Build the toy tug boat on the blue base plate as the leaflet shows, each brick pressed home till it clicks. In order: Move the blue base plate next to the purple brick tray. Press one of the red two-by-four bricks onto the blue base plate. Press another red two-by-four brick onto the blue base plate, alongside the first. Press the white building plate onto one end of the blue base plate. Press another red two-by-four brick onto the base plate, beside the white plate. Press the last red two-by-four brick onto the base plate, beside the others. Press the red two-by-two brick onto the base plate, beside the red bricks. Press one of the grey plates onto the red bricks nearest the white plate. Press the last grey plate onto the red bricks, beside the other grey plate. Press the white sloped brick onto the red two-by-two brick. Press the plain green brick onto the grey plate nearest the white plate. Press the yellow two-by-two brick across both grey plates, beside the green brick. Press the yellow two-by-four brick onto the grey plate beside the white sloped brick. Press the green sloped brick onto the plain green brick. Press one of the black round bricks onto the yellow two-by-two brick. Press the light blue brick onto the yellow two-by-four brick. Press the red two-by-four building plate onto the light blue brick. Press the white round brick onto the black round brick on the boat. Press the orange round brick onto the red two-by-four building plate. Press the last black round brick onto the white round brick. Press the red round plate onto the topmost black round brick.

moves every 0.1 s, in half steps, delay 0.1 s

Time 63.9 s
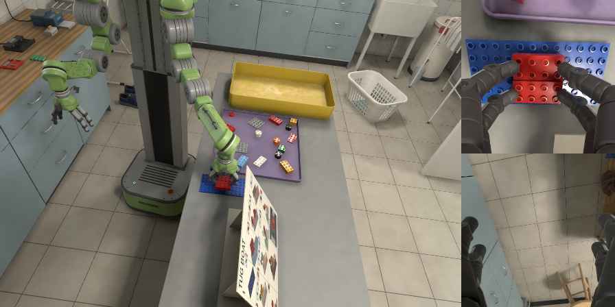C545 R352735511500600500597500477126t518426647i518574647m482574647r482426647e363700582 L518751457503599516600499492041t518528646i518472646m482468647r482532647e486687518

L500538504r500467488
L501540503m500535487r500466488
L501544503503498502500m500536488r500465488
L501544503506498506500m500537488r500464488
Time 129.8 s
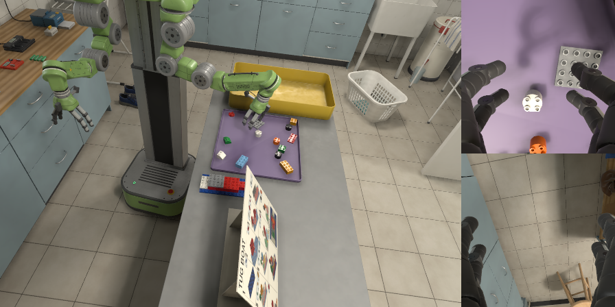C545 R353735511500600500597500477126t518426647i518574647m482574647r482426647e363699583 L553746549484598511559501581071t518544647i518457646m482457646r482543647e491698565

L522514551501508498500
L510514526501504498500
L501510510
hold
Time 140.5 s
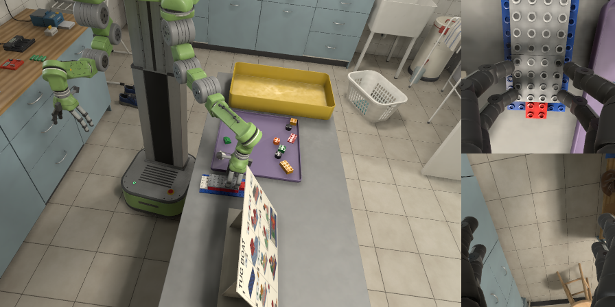C545 R353735511500600500597500477126t518426647i518574647m482574647r482426647e363699583 L527750456485599501507501600058t519537647i518464647m482464648r482533647e495687521

L498494503m500490499
Lm500499500
Lm500503501
hold
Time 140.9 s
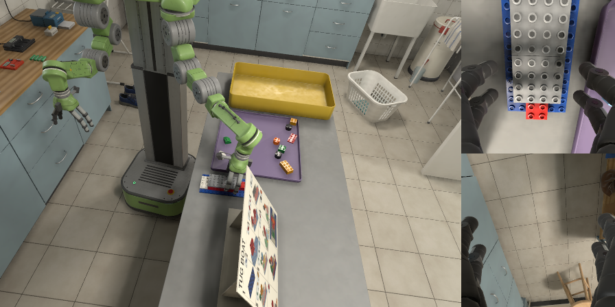C545 R353735511500600500597500477126t518426647i518574647m482574647r482426647e363699583 L526750456484599501507500600089t519553647i518448647m482444646r482553647e495687521

L499498502m500502500
hold
L498496503500502500500t500497500i500501500r500498500
L496482507t500491500i500507500m500506500r500492500e499500502
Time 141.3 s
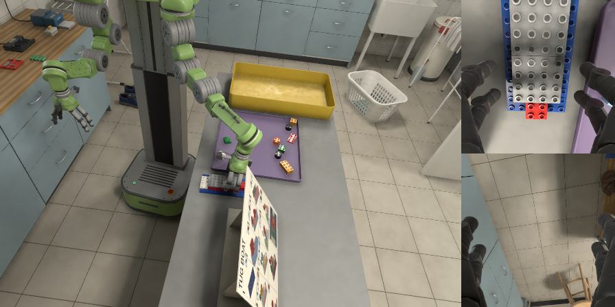C545 R353735511500600500597500477126t518426647i518574647m482574647r482426647e363699583 L526749456484599501507500600090t519553647i518447647m482447647r482553647e495687521

L493468517500504500500t500489500i500511500m500511500r500489500e495496509
L485466542500512500500t500491500i500511500m500512500r500489500e486504529
L479474566501518503500t500495500i500511500m500512500r500488500
L473490581501522503500t500497500i500511500m500512500r500488500
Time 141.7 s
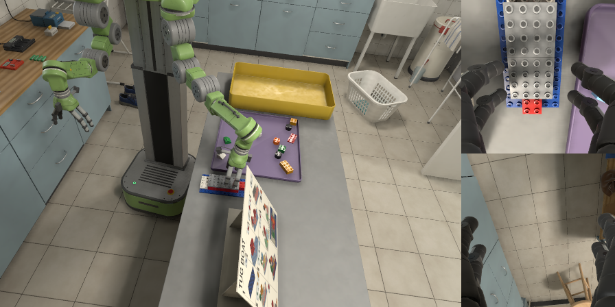C545 R353735511500600500597500477126t518426647i518574647m482574647r482426647e363699583 L525744460484599502512500599070t519542647i518456647m482456647r482543647e493687524

L471500585501524503500t500496500i500512500m500512500r500488500
L470506586503526504500t500491500i500510500m500510500r500495500
L472506585503526504500t500488500i500506500m500505500r500495500
L472508585503524502500t500498499i500505499m500504499r500495499
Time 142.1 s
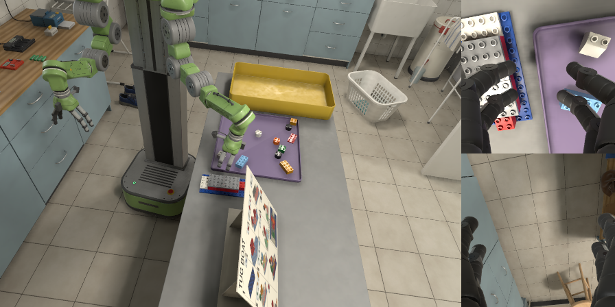C545 R353735511500600500597500477126t518426647i518574647m482574647r482426647e363699583 L519743478484599504529501596051t519536647i518469647m482470647r482531647e486691538

L472510583503524502500t500493498i500513497m500513497r500485497e466520557
L474512575503522504500t500498499i500503499m500502499r500498499e471522548
L481514563503518504500t500491499i500509498m500508498r500492498e477518537
L487516539503512502500t500499501i500494501m500495501r500506501
